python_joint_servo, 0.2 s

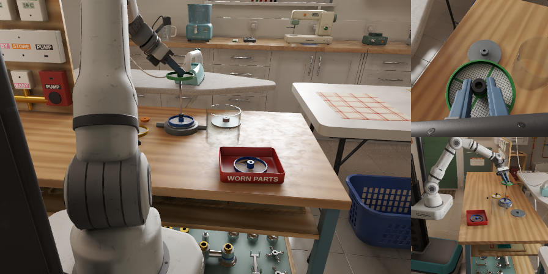R joints -27 27 90 -52 60 -79, 669 141 219, 48 -52 -70, -74 -68 -1, 19. Torso joints 405. Base. Camera -239 -246 431, 86 28 -43, 31 -95 2
arm.servo_j([-0.475, 0.475, 1.574, -0.905, 1.053, -1.380])
arm.gripper.move(0.019)
torso.move(0.405)
base.move(0.000, 0.000, 0.000)

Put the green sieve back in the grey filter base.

arm.servo_j([-0.475, 0.478, 1.579, -0.910, 1.045, -1.372])
arm.gripper.move(0.000)
